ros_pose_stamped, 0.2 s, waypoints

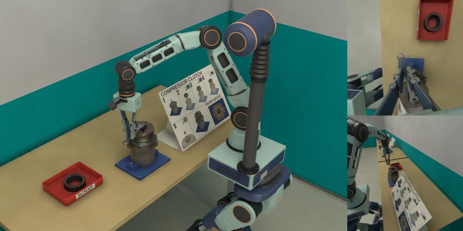R 351 361 228, -2 -1 -100, 96 29 -3, 12. Base. Camera -790 1428 1259, 55 -65 -52, -76 -65 1
pose: {position: {x: 0.3515, y: 0.3613, z: 0.2276}, orientation: {x: -0.596, y: -0.803, z: 0.011, w: 0.007}}
gripper: {position: 0.0122}
base: {forward: 0.0000, left: 0.0000, turn_left: 0.000}

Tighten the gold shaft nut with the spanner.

pose: {position: {x: 0.3730, y: 0.3639, z: 0.2276}, orientation: {x: -0.657, y: -0.754, z: 0.003, w: 0.001}}
gripper: {position: 0.0005}
base: {forward: 0.0001, left: 0.0001, turn_left: 0.000}
